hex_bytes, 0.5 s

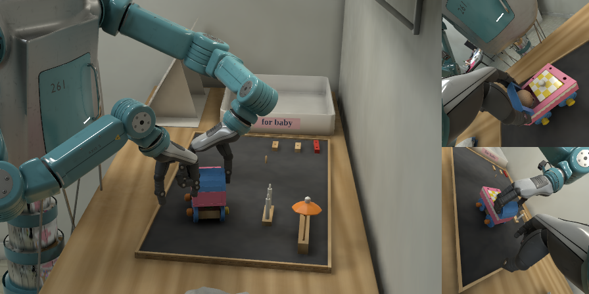R -81 660 1392, 0 100 0, 85 -1 53, 39, tips 15 9 124, 15 84 126, 6 44 74. L -22 673 1509, 0 100 -1, 100 0 8, 67, tips 15 -5 124, 24 -87 125, 7 -87 125. Base. Camera 791, 0 37 93, 100 -1 0

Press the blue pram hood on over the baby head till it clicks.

8008008008008008009678008008008008008008008008007FF80479C8008008004757D2A938A381C6948318126AB855800800800
